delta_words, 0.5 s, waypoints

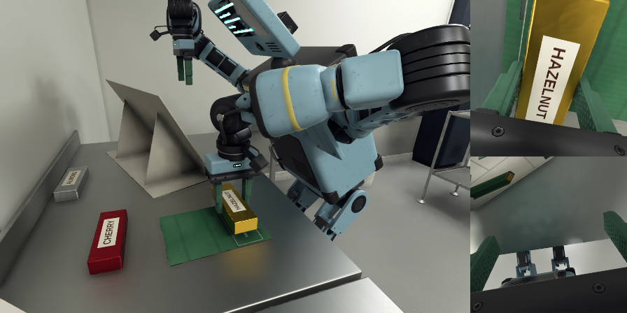R -166 100 924, 0 100 0, -37 0 93, 110. L -2 327 516, -1 100 1, -93 0 -37, 52. Base. Camera 371, 0 38 93, 100 -1 0

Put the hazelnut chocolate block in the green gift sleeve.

R left 1 away 1 L right 10 down 23 near 10 tipaway 0 open 14 B500500500
